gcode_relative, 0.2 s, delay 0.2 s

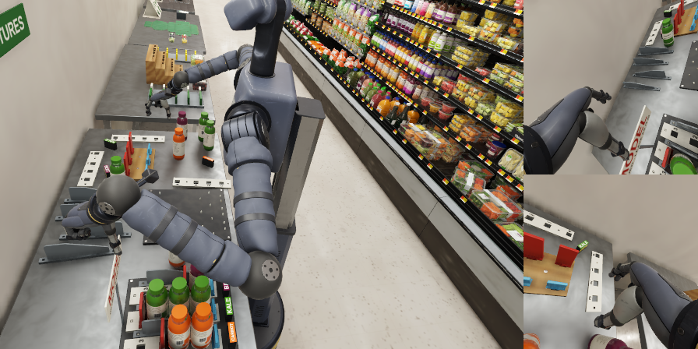R 484 -472 164, 0 0 -100, 99 -17 0, 84, tips 15 -2 124, 24 96 125, 6 97 125, -9 40 66, -21 39 59. L 369 430 318, 0 0 -100, -90 43 0, 96, tips 15 12 123, 23 -106 124, 6 -106 125, -10 -40 66, -21 -39 59. Base. Camera 79 927 921, -8 -81 -59, -99 -2 16

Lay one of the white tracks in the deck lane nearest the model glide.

T1 G91 G1 X13.5 Y-2.8 Z-1.8 A0.1 B0.0 C-6.2 S84.1
